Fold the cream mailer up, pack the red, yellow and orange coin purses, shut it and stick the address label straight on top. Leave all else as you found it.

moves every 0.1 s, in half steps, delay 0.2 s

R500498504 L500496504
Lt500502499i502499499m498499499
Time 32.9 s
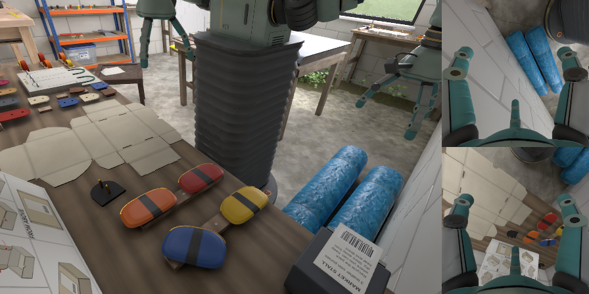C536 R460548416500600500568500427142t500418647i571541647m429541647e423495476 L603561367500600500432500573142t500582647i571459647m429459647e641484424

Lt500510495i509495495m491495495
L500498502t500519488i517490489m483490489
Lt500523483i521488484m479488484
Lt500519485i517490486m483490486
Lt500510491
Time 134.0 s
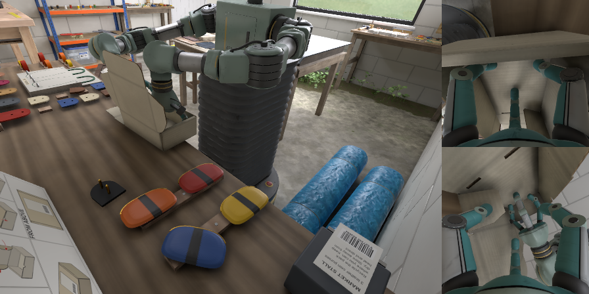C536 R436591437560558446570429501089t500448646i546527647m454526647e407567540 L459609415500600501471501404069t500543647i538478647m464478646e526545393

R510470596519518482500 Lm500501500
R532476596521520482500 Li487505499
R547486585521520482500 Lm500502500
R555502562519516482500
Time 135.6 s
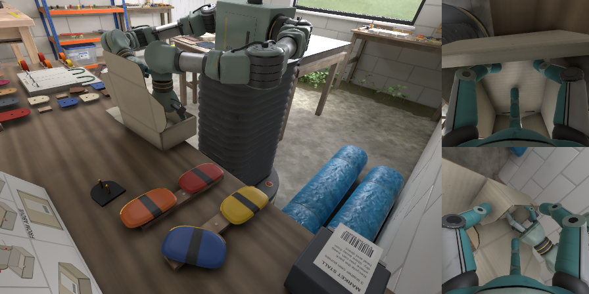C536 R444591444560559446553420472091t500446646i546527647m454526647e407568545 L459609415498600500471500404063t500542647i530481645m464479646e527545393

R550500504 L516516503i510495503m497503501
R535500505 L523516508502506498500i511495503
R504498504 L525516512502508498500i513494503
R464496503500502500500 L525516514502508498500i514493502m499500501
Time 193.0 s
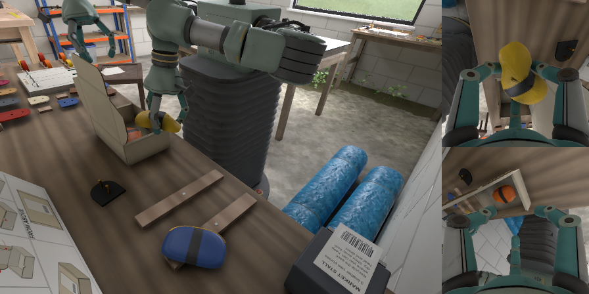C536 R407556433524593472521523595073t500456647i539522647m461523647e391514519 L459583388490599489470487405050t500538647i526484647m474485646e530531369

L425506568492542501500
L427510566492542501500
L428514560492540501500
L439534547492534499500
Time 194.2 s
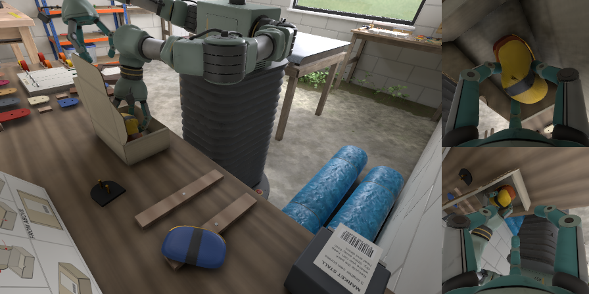C536 R407556433525593472521524595073t500456647i539522647m461523647e391514520 L433601407485598486430479432050t500538647i526484647m474485646e503539379

Lt500514500i518490499m483490500
hold
Lt500503499i505497499
hold
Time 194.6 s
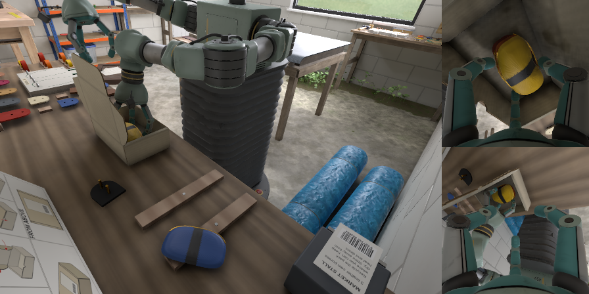C536 R407556433525593472521524595073t500456647i539522647m461523647e391514520 L433602407485598486430479432090t500555647i546474647m455474647e503540379

Lt500499500
hold
hold
hold
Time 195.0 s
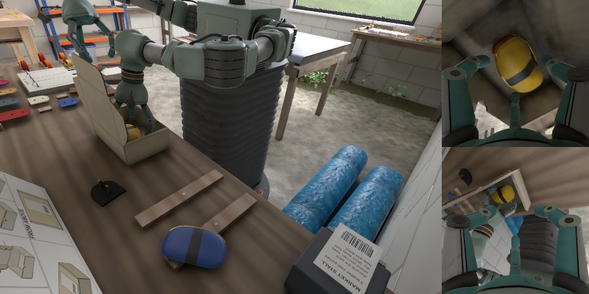C536 R407556433525593472521524595073t500456647i539522647m461523647e391514519 L434602407485598486430479432095t500556647i549472646m452472647e503540379

hold
L504498500
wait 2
L504498500
hold
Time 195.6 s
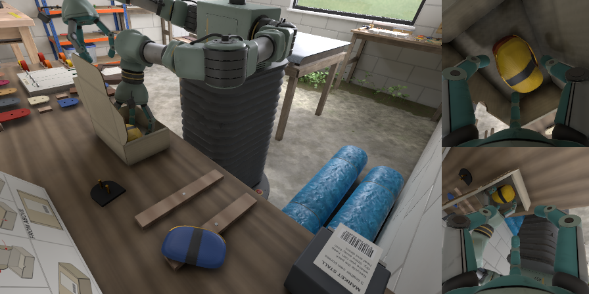C536 R407556433525593472521524595073t500456647i539522647m461523647e391514519 L434602407485598486430479432095t500555647i549472646m452472647e503540379

hold
L504452502
L508408501500502500500i499500500
L517382491502508504500t500496500i494503500m505503500
L530394476506518506500t500497500i497502500m502501500
L544410452513528507500i496502500m503502500
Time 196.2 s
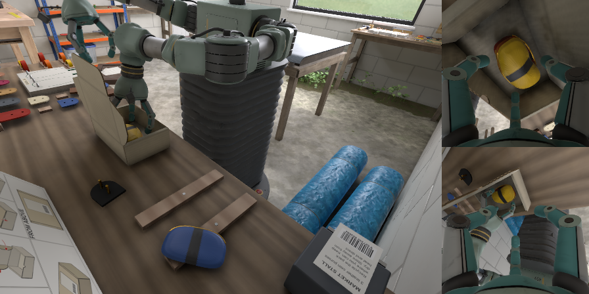C536 R407556433525593472521523595073t500456647i539522647m461523647e391514519 L435590407484598486429479433093t500555647i547472646m453473647e505532379

L551420440515536509500t500496500i494503500m506503500
L557426431517540509500t500501500i499501500m501500500
L557428433517540511500t500496500i494504500m506503500
L555428433517540511500i499501500m501501500
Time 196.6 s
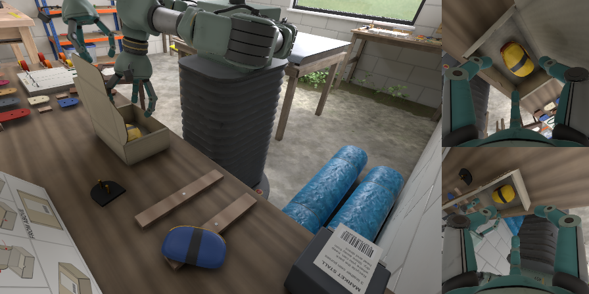C536 R407556433525593472521524595073t500456647i539522647m461523647e391514519 L442577399478598496419480444083t500551647i542475646m457475647e521526372

L555428433515540511500t500497500i496502500m503502500
L549430432515540511500t500494499i492504499m508505499
R498498496 L537436431515536509500t500499500i499501500m501501500
R476496472500504502500 L508450427511528507500t500495499i495503499m505503499
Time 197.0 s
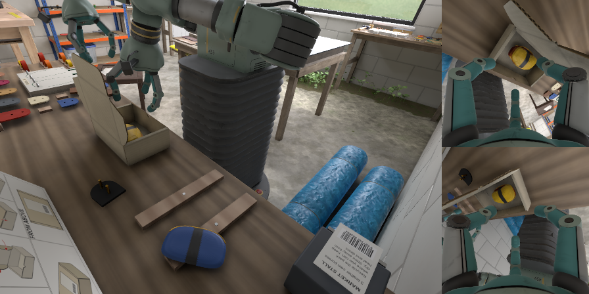C536 R407556433525593472521524595073t500456647i539522647m461523647e391514519 L451564387473595512409479464077t500548647i539477646m460477647e537523369

R449496442500506502500 L476462426506520506500t500499500i503499500m498499500
R434498421500506502500 L444482430
R439504415 L425498444500506500500i503498501
R476518422 L422518480
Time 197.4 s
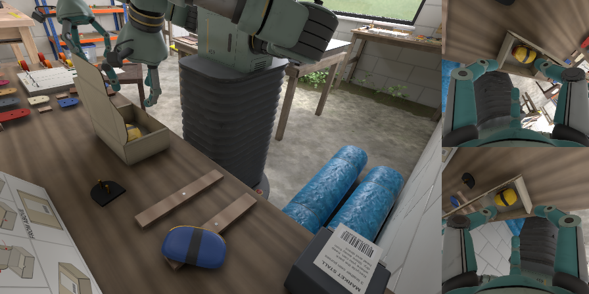C536 R400555425523593471523523594073t500456647i539522647m461523647e393513511 L450555372471593524405476478070t500544646i537479646m463479646e534520370

R513532431 L431532517
R534548449 L451548538
R535552465 L467552537
R523540482 L484540523
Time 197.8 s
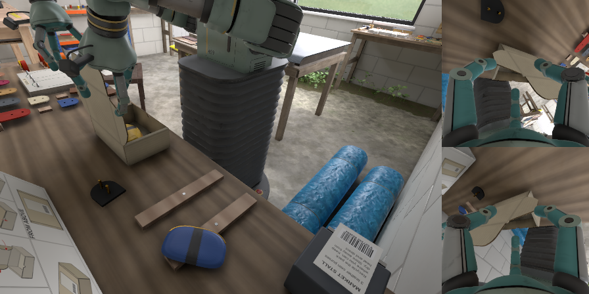C536 R398560412523593472523523595073t500456647i539522647m461523647e397516497 L438559370473593524405477479073t500545646i539478647m462478647e521522373

hold
hold
hold
hold
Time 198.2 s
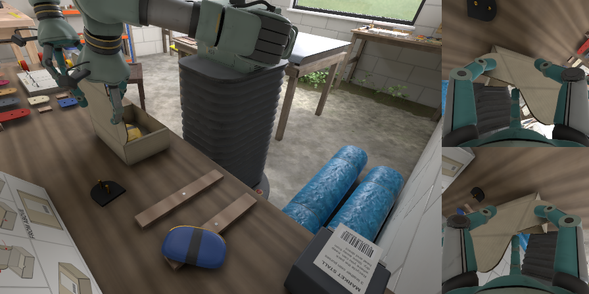C536 R401566408523593471523523594073t500456647i539522647m461523647e397519495 L435566374472593524405477479073t500545646i539477647m462478647e520525373

hold
L500498502
R500496504 L500498504
hold
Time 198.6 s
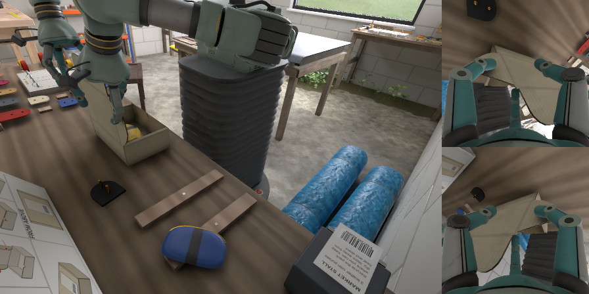C536 R401566409523593471523524594073t500456647i539522647m461523647e397519496 L435566374472593524405477479073t500545646i539477647m462478647e520525373

hold
hold
R498500502504516498500 L500498500502484498500
R494500502508532495500 L498500496504468494500
R492500503510542495500 L498500494505458492500
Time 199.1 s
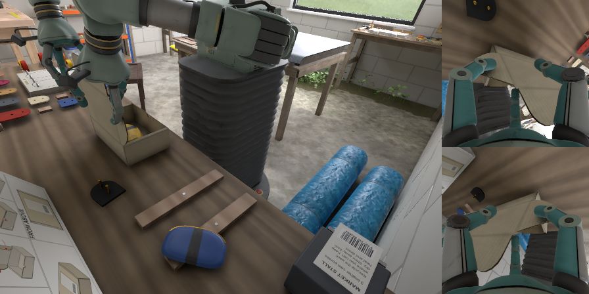C536 R401566409523593471524524594073t500456647i539522647m461523647e397519496 L435566374472593524405477479073t500545646i539477647m462478647e520525373

R492500505510544495500 L498500496505456490500
R494500506510544495500 L502500500505456490500
R499500508509544493500 L504500502505456490500
R503500512509544493500 L510500505507456489500
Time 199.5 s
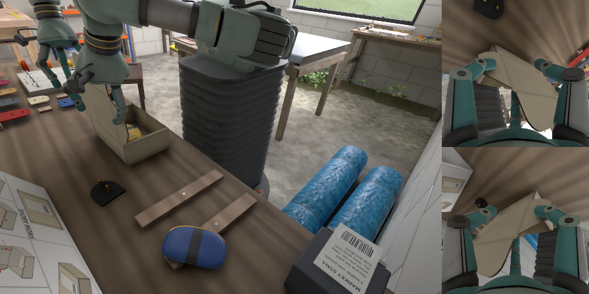C536 R399566409518594472550516585073t500456647i539522647m461523647e397518496 L434567372472594519414484452073t500545646i539478647m462478647e520525373

R507500513509544493500m500499500 L513498507507456489500
R509500513509544493500 L513498511507456491500m499501500
R513500513509544491500i499502500 L511498515507456491500i498499500m499502500
R517500511507544491500 L509500517507454491500
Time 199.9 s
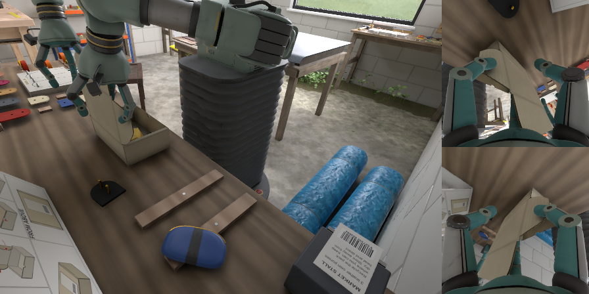C536 R399567411515595473570510571073t500456647i539520647m462524647e397517497 L436567373473595516427491432073t500545646i540479647m462476646e521525372

R521500508507544491500i498503500m499498500 L508500519507456491500i498498499m498503500
R528498502505540492500i498504500m499497500 L502500528508462493500i498497499m498504500
R536498497504530494500 L497498536506470496500m497504500
R544498493500512498500i497504500m498498500 L493498545502488500500i498496500
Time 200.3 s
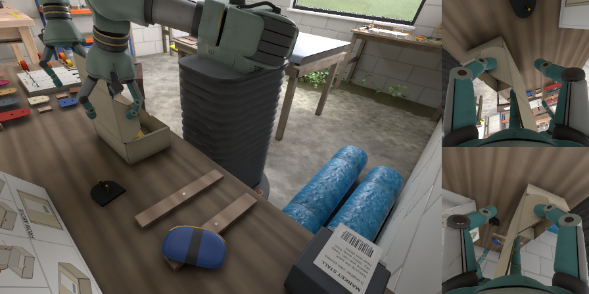C536 R402567412512596474588502548073t500456647i540520646m463523646e397517498 L438567376474596513450498414072t500545646i539480646m463477646e522525372

R548500492496494502500i496504500 L494498551498508504500
R548502500489480509500m499501500 L502502550493522511500i496496501m497502501
R547506512483472513500i495502500m500501500 L514506549487528517500m499499500
R546508526477470518500 L526508546484530523500i495498500m501498500
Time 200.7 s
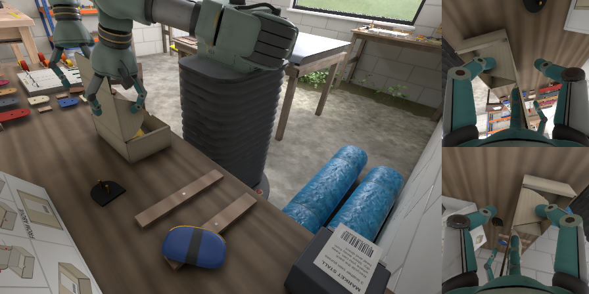C536 R410568411511595472588503547074t500456647i540523647m461521646e397517498 L437568383472595512450497414074t500545646i541477646m460480646e522526372

R545512533475470520500 L534512546482530527500i495499500
R543518535474470522500m500501500 L536518543480530528500
R541524535474472522500i496500500 L535524541478528528500i496499500
R541528535474474524500i496500500 L535530539476526528500i496499500
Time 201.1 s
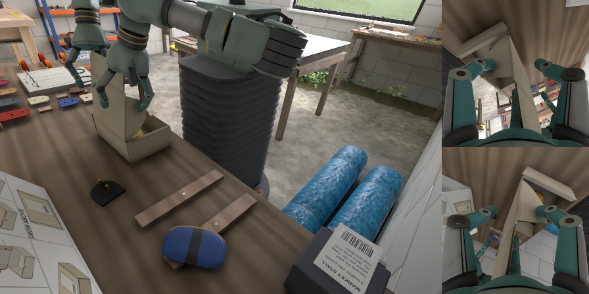C536 R417569415507592462578519559073t500456647i539524647m461521646e393519506 L441569390461592509438481424073t500545646i539477647m461478647e532531368

R539532535474476526500 L535532537474524528500i497500500
R539538533476476530500i497500500 L535536535472522526500
R535542533478478532500i498500500 L533540534470520522500
R527548532483480535500 L534546523467520519500i499500500
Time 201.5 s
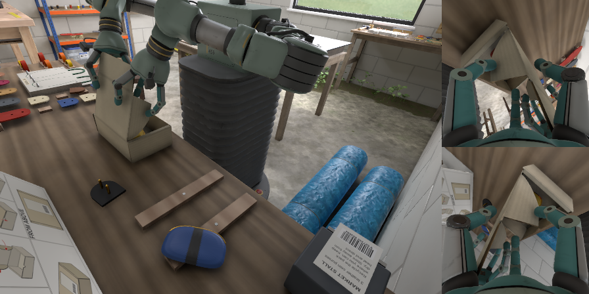C536 R423575420500585448563541566072t500456647i537523647m461522646e390523513 L446575397447585502432459439072t500545646i537477647m461478646e541537366

R515548533487484533500i499499500 L531548516467518515500
R508536523492490525500 L523536508477512508500
Li501500500
Lt500498500
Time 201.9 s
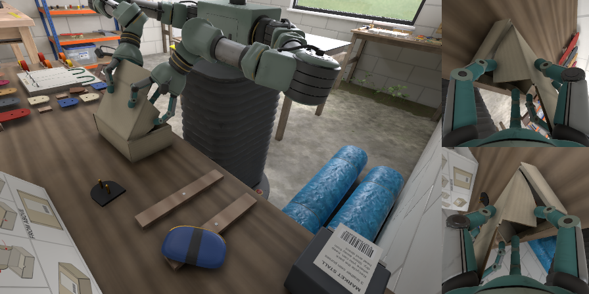C536 R427583426489577437543561567074t500453647i537522647m461522646e389527515 L452583400437577492431440460073t500546646i536477647m461478646e547542366

R498502502502500500500t500503499i499500499 L502500500i502501500
Rt500504499i500500499 Lt500497500
hold
Rt500504500i496497500m504498500 Lt500496500
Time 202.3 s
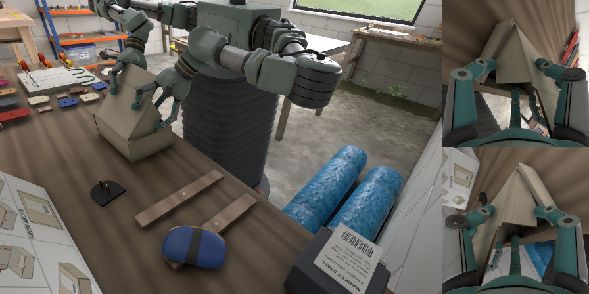C536 R427584426488577437541562567074t500453646i538522646m461522646e389527515 L453584400437577491431439461074t500546647i538478647m461478646e547543366

Rt500506500i491494499m508495499
R500500504t500510499i486492498m512493498 L502500502t500496500
R499504510t500509499i490495498m508495498 L504506502t500495500
R498506520t500506499i497499500m501499500 L508512503
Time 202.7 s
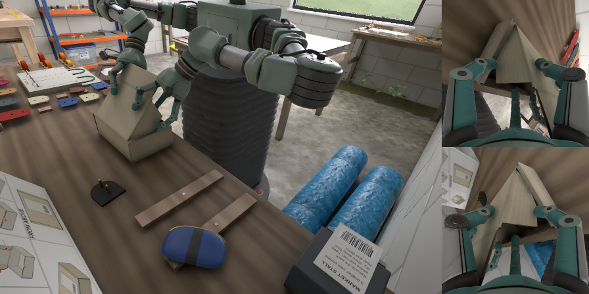C536 R427584426488577437541562567068t500453647i535520646m466519646e389527515 L453584400437577491431439461073t500546647i538478647m461478646e547543366

R492502531t500503500i503501501m496503501 L510516505
R489492541502500498500t500502500i505502501m494504501 L510516505
R482474552t500501500i503501500m495503501e493480563 L508512503
R475462564i506503500m493504501 Lt500493499
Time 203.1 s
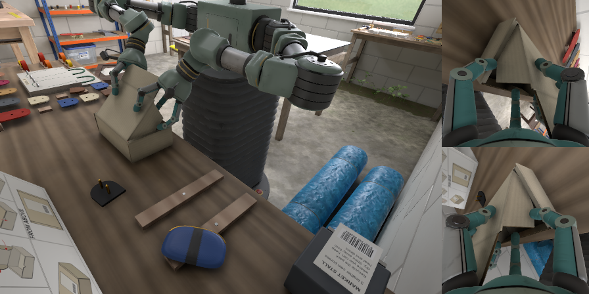C536 R427585430488577437541561567063t500455647i532519646m469518646e388527519 L454586401436576491432438461074t500546647i538478647m461478646e548544366

R458460574 L504506502t500492499
R459472563 Lt500491499
R473486536500498500500 Lt500490499
Lt500489499
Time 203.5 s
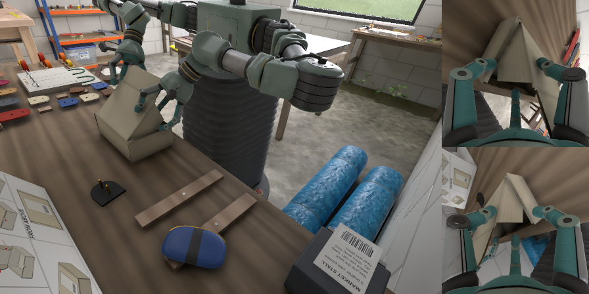C536 R420579443489577437541561568072t500456647i538522646m462522647e387524536 L454586401436576490432438461075t500548647i538478647m461478646e549545366

hold
Lt500488498
R502498502 L502498500500500500500
Lt500487498
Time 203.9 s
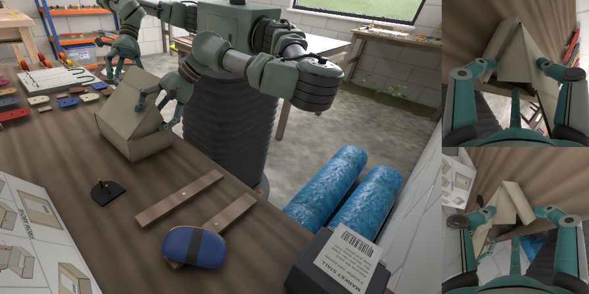C536 R419578444489577437541561568073t500456647i538522646m462522647e387525539 L454586401436576490432438461074t500548647i538478647m461478646e549545366

hold
hold
hold
R471490508502498496500t500498500i502501500m498501500 Lt500489498
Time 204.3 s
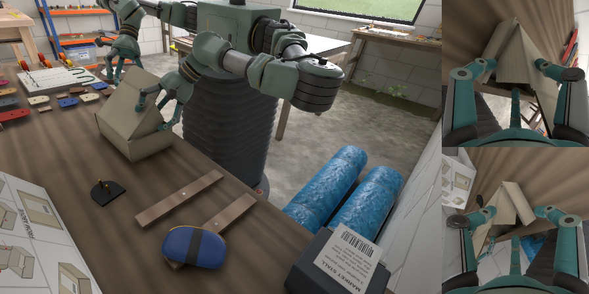C536 R419578444489577437541561568073t500456647i538522646m462522647e387525539 L454586401435575490433436462073t500545647i538478647m461478646e549545366

R441486511505494492500t500496500i504502500m496502500
R421478486509488483500t500493500i506504500m494503500
R424476452514480477500t500497500i503502500m497502500
R436474423516476473500t500491500i508505500m492505500
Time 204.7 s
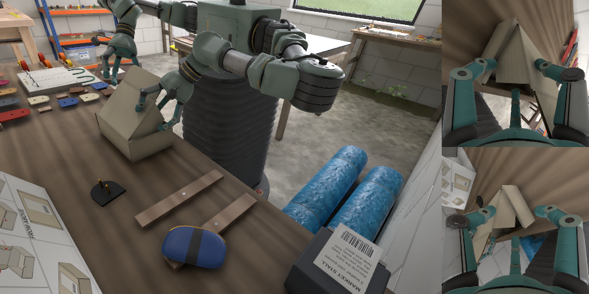C536 R411577445495580440541557571080t500452647i541524646m458524647e387525545 L454586401435575490433436462072t500544646i538478647m461478646e549545366

R449478410516476471500t500496500i503502500m497502500 Lt500490499
R471486406516476471500t500489500i510506500m490505500
R490496400516478473500t500497500i503502500m497502500
R516506394514478475500t500490500i509505500m491505500
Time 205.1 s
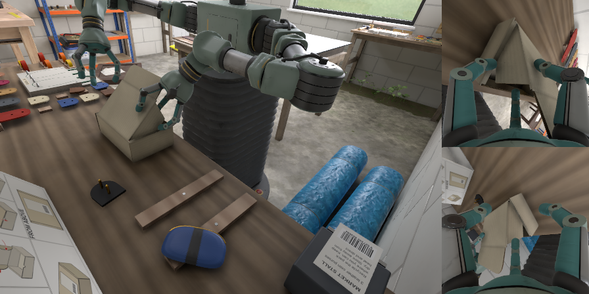C536 R401574432515584448539544581092t500446647i546527646m453527647e387524530 L454586401435575490433436462072t500543647i538478647m461478646e549545366

R534514391514478475500t500498500i503501500m497502500
R544522392514480475500t500490500i509505500m491505500 Lt500491499
R546524394512482479500t500498500i502501500m498501500 Lt500492499
R551530408509486483500t500493500i506504500m494504500
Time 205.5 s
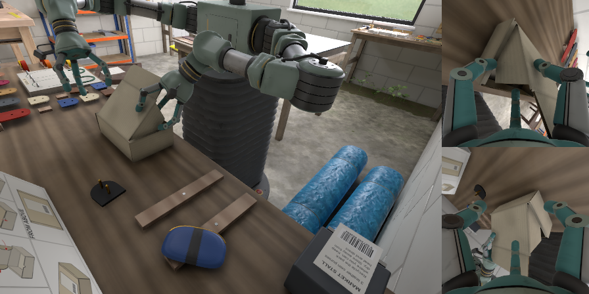C536 R405575413536584460533529590108t500438647i554531647m446531647e392527504 L454586401434575490433436462072t500543647i538478647m461478646e549545366

R554534426505492490500
R552538450
R548538470i502501500
R535534491 Lt500492498
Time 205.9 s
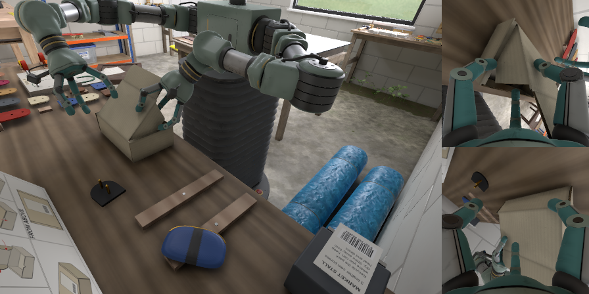C536 R414581397548582469528520594123t500431647i560535647m440535647e401533484 L454586401434575490433436462072t500543647i538478647m461478646e549545366

R527528506 Lt500493498
R513516509
hold
hold
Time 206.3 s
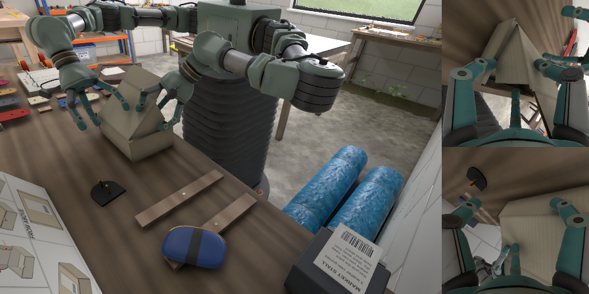C536 R421587395548582468528520594124t500430647i561535647m439535647e401536484 L454586401435575490433436462072t500544646i538478647m461478646e549545366

Rm500502499 Lt500493499
hold
Rm499503499 L502500502
R504502504500498502500 L506488500
R506502502 L514470499504498494500
